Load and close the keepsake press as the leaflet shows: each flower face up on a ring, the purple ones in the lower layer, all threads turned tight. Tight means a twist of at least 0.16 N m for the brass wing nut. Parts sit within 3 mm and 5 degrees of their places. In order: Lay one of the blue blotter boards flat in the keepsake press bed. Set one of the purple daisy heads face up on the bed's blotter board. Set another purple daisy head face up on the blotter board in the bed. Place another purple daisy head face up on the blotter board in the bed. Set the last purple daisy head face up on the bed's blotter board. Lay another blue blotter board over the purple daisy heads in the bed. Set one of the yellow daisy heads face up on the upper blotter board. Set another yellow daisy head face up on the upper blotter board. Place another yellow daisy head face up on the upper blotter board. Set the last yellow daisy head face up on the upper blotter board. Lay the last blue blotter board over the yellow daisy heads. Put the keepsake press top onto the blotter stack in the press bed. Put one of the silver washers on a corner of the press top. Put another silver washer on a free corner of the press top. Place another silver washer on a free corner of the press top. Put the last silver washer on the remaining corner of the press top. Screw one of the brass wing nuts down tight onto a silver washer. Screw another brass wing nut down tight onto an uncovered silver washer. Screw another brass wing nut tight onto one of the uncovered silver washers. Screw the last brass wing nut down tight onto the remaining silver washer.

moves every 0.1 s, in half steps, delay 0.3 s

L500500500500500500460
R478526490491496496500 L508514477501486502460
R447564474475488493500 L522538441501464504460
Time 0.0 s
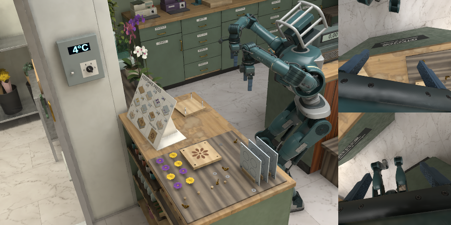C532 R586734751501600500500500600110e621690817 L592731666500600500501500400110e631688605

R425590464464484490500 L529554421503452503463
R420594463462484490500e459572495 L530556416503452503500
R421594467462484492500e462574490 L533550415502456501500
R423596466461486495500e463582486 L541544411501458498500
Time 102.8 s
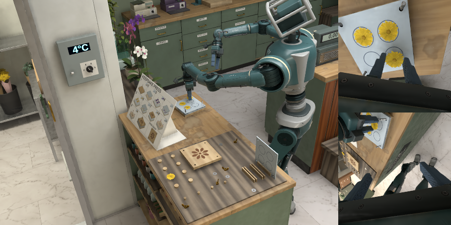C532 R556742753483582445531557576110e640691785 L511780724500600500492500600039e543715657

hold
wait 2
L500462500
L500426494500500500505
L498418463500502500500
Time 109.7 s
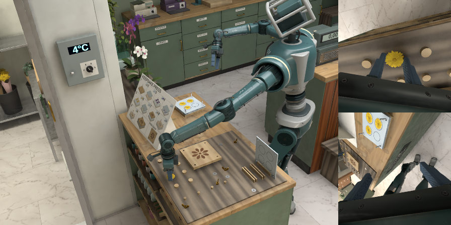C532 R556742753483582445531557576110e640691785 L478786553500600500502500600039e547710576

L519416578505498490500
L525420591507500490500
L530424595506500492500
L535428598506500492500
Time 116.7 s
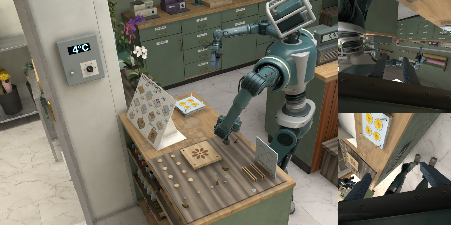C532 R556742753483582445531557576110e640692785 L567748616539527588410488543035e573668556

L548482388469460486500
L550484387468462489500
L551486391466464491500
L552488393463466494500
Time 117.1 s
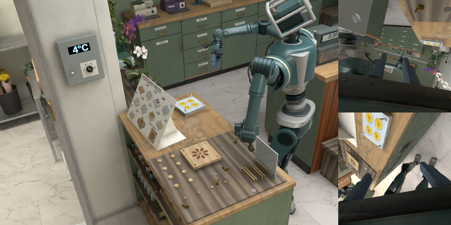C532 R556742753483582445531557576110e640692785 L577743591513540591401506512035e582652560

L553490397462468497500e515478514
L553492397460470499500e493490510
L550492400460472499500e492494507
L546498414463474501500e511494501
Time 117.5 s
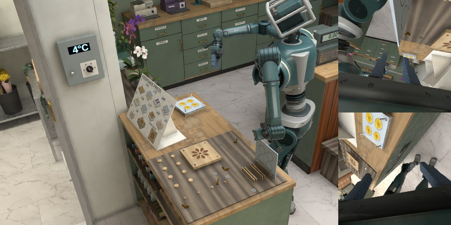C532 R556742753483582445531557576110e640692785 L588739567491563577402510481035e589643565

L527518457475484501500
L504536499
L495528512498500499500
L495510506
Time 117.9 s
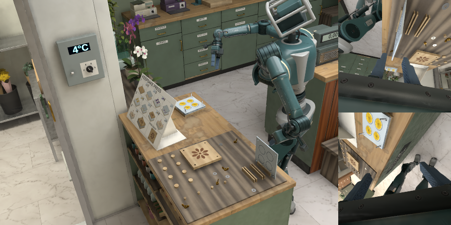C532 R556742753483582445531557576110e640691785 L599738547477581553409501459035e590641566

hold
L500500500
L499504502
L493516510
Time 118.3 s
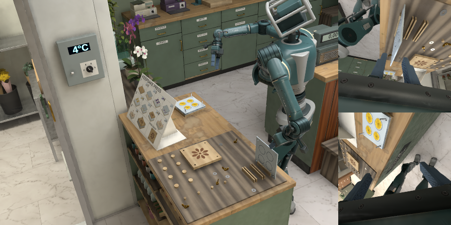C532 R555742753483582445531557576110e640691785 L598743548477583551409500458035e590642565

L487526519
L485532521500502500500
L487534520
L489532520
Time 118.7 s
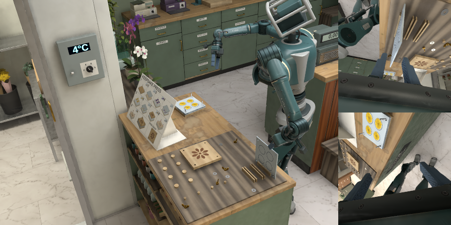C532 R556742753483582445531557576110e640691785 L597745550477583551409500458035e590643565

L493528519
L495518512
hold
hold
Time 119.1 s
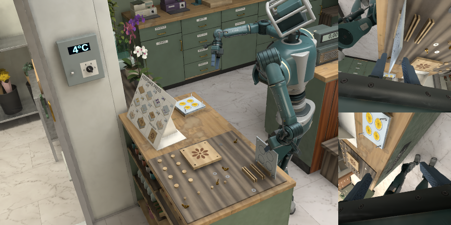C532 R556742753483582445531557576110e640691785 L595752554477583551409500459035e589645563

L500500500500500500465
hold
hold
hold
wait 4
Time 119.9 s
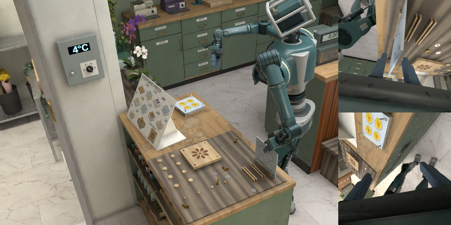C532 R556742753483582445531557576110e640691785 L594754555477583551409500459035e589646563

hold
hold
hold
hold
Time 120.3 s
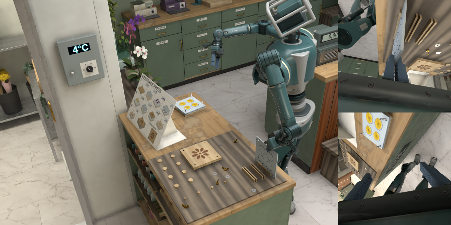C532 R556742753483582445531557576110e640691785 L594754555477583551409500459004e589646563

L500470500
L495444506502500501500e484470532
L470446538517504508500e473482529
L435464571532508516500e481494514
L418474589539510520500
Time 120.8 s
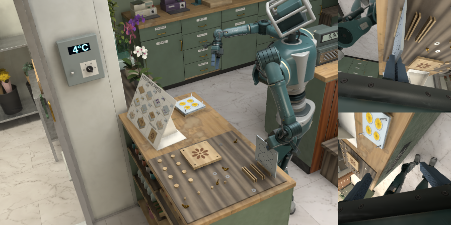C532 R556742753483582445531557576110e640691785 L594749555477583552409500459003e589644564

L412476599542510523500
L411478603541508526500
L412480605539506528500
L414484606538504530500
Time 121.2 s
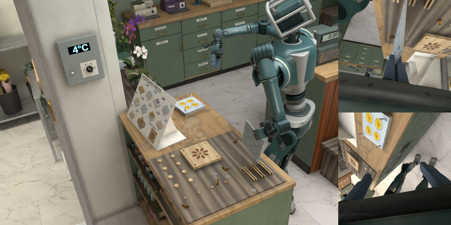C532 R555742753483582445531557576110e640691785 L580742571473565571406499465003e584641568

L415486608536502531500
L419488607532500532500
L421492609527498534500
L424496612523492535500
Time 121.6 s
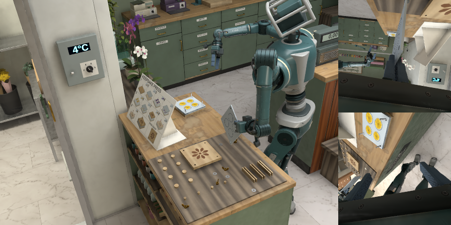C532 R556742753483582445531557576110e640691785 L561738594466535587406488468003e586645564

L429500613519490536500
L436504615513486538500
L442510615507482538500
L449518619501476537500
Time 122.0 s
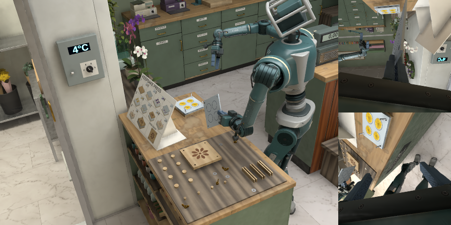C532 R556742753483582445531557576110e640691785 L544736619458507590412471461003e585659555

L456524621493472540500
L465530621486468537500
L471534621479466535500
L479538621472462533500
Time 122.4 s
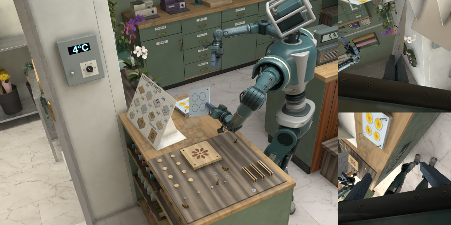C532 R556742753483582445531557576110e640691785 L532739644445489583431449448003e573683552

L485542621467458530500
L493544617461456524500
L496542614459456518500e467610651
L499540609458456514500e484592659
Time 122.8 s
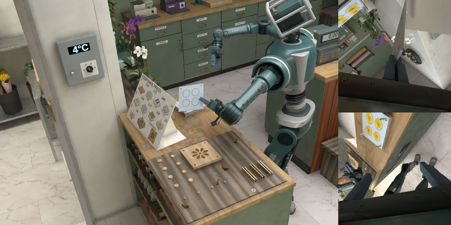C532 R556742753483582445531557576110e640691785 L525746670428484568463426444003e553711568

L499538602457456509500e502576658
L500536598459458502500e518560653
L500534594460458497500e529546650
L502532585460460493500e540530644
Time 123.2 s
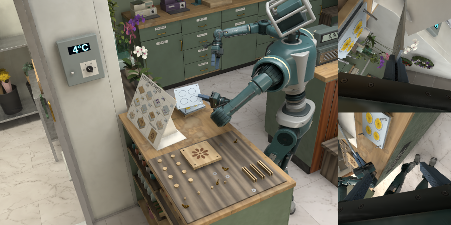C532 R555742753483582445531557576110e640691785 L523756693410490543491408461003e545735600

L503532574464464490500
L501536548479478494500
L502540520493494498500
L499526504
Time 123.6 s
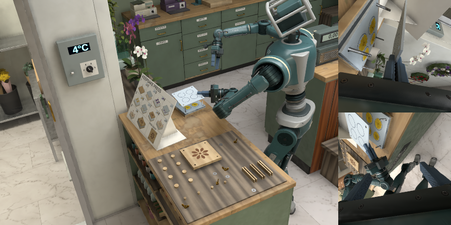C532 R556742753483582445531557576110e640691785 L523764713401502514496401489003e552746634

L500508500
hold
hold
hold
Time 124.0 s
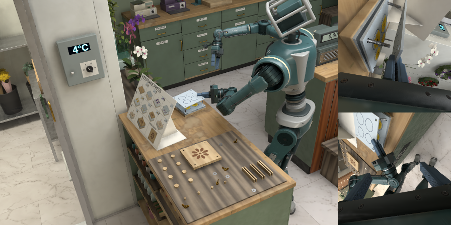C532 R555742753483582445531557576110e640691785 L523771717400505507494400495003e558748645

L500504500500502500500
L501508502498504501500
L501510502
L500508500
L501508502
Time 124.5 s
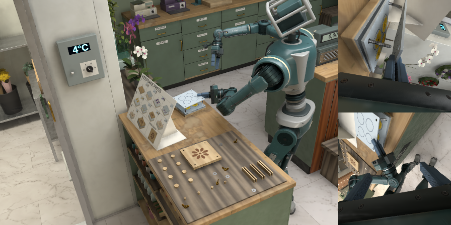C532 R556742753483582445531557576110e640691785 L523771717401506508494400496003e558748644

L501510502
L500510500
L499510498
L502510499
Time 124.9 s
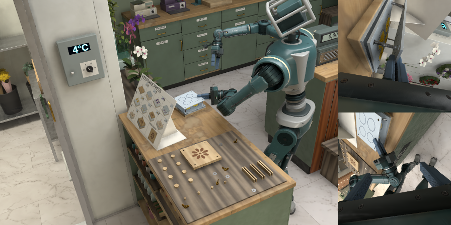C532 R556742753483582445531557576110e640691785 L523773718401505509494400496003e558749644

L502508501
L502508499
L502508499
L502506499
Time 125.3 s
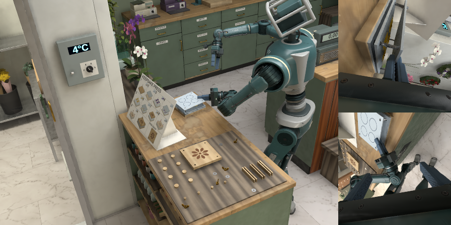C532 R556742753483582445531557576110e640691785 L523776718401505509494400496003e559749644

hold
hold
L502500499499500498517
hold
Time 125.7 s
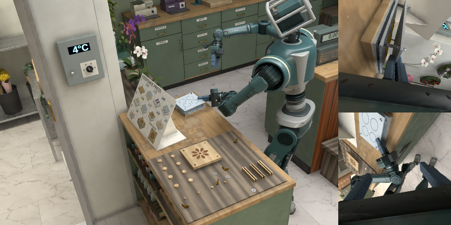C532 R556742753483582445531557576110e640691785 L523777718401505509494400496003e560750645

hold
hold
hold
hold
hold
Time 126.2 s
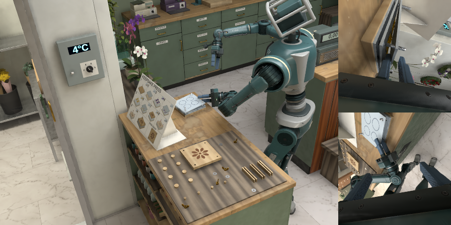C532 R556742753483582445531557576110e640691785 L524777718401506509494400497020e560750644

hold
L528500496501500498500
L555500494500500494500e509508502
L565496493497500484500
L559490495501502477526
L539476497519510478500
L515456495535518484500
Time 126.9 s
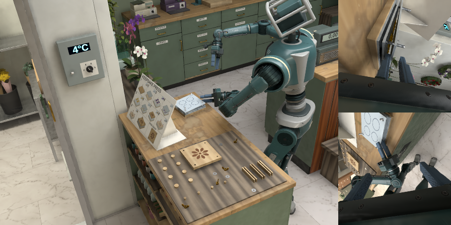C532 R556742753483582445531557576110e640692785 L529777717401508509491400496020e561751644

L500444485545524489500
L492440471548528494500
L484440444544528502500e452466387
L476442419540526507500e455450367
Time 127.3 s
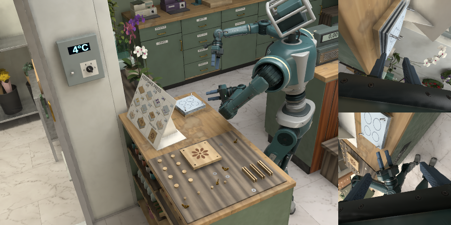C532 R556742753483582445531557576110e640692785 L538771716404522519475404485042e559752639

L473452402528524511500
L472464391516518512500
L473476385506514515500
L471482381501512516500
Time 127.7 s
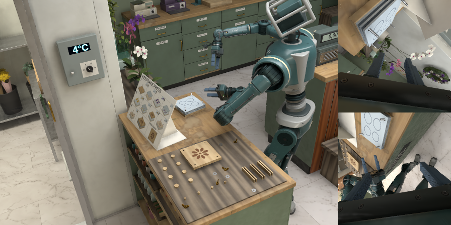C532 R556742753483582445531557576110e640691785 L535757704411511545469414460046e550744614

L473490379496510516500
L475494378492508515500
L477498380487508514500
L479504379485508513500
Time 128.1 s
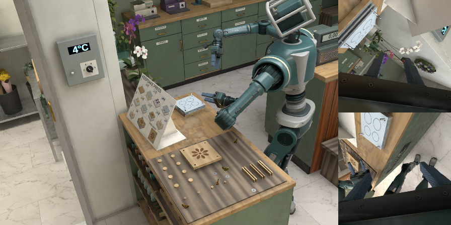C532 R556742753483582445531557576110e640691785 L530751679417499556472414458046e549727583

L481508378484508511500
L483510378482510511500
L485512379481510512500
L488514381479510508500
